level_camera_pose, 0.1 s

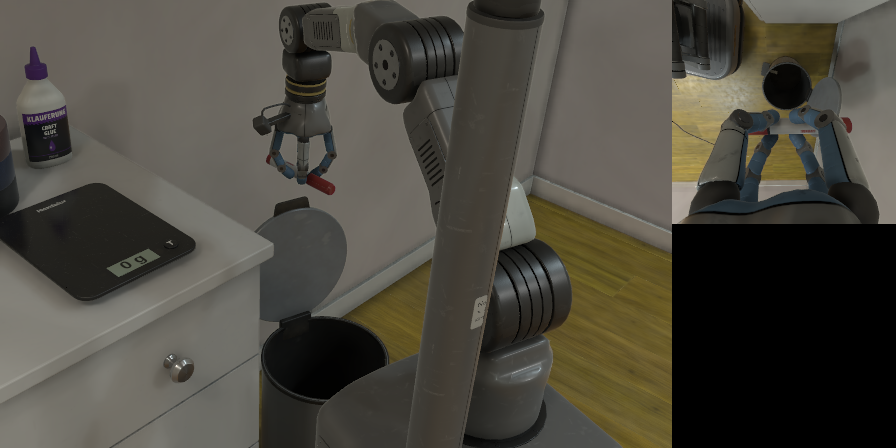R -20 609 1117, -1 100 1, -5 -1 100, 20, tips 0 -16 123, 17 0 123, 0 18 123, -19 0 122. Camera 1408, 3 53 85, 100 -5 0
R495652529499600501495499600020t500500500i500500500m500500500r500500500

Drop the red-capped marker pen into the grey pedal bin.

R500663535498600504495496600005t500511495i485500492m500484491r514500493
